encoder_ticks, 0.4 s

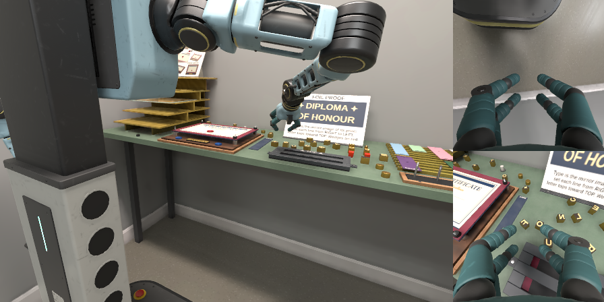R joints 57 78 -77 110 -120 25 -69, 556 -288 914, 69 32 -64, 42 -91 0, 35, tips 18 -26 131, 19 25 131, -19 25 131, -19 -25 131. L joints -33 44 -47 70 24 -24 38, -39 358 484, -19 0 -98, -98 0 19, 25, tips 18 21 131, 19 -21 131, -19 -21 131, -19 21 131. Torso joints 699. Base. Camera -350 -519 1074, 85 45 -29, 47 -88 2
2698,2930,1166,3302,686,2336,1258,35,18,-26,131,19,25,131,-19,25,131,-19,-25,131,1675,2549,1512,2840,2322,1775,2480,25,18,21,131,19,-21,131,-19,-21,131,-19,21,131,699,0,0,2048

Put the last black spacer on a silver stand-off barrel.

2698,2930,1166,3302,686,2335,1258,35,18,-26,131,19,25,131,-19,26,131,-19,-26,132,1628,2698,1565,3023,2489,1836,2540,27,18,21,131,19,-21,132,-19,-22,131,-19,22,131,699,0,0,2048
